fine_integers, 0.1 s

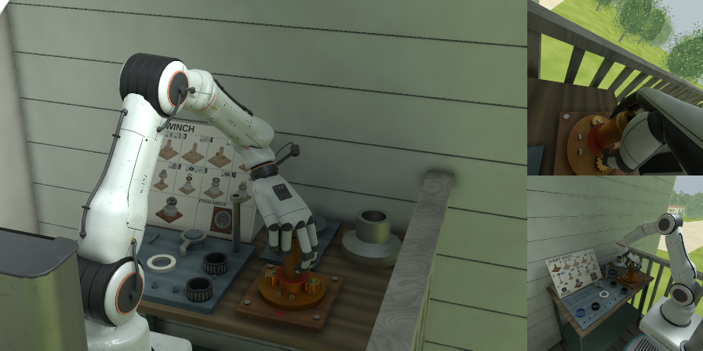R 524 -206 116, 1 -1 -100, -62 -79 0, 64, tips 21 24 176, 33 110 178, 9 109 177, -14 57 94, -30 56 84. Base. Camera -803 -580 952, 86 29 -42, 32 -95 1
52398,-20555,11612,29669,-10223,184,6425,2139,2365,17631,3326,10978,17789,920,10861,17738,-1398,5701,9388,-3003,5572,8413,0,0,0

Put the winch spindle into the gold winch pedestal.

50876,-18233,13241,28883,-12567,-163,6136,2134,2480,17628,3327,10812,17789,922,10689,17718,-1398,5701,9288,-2961,5576,8433,-7,3,0
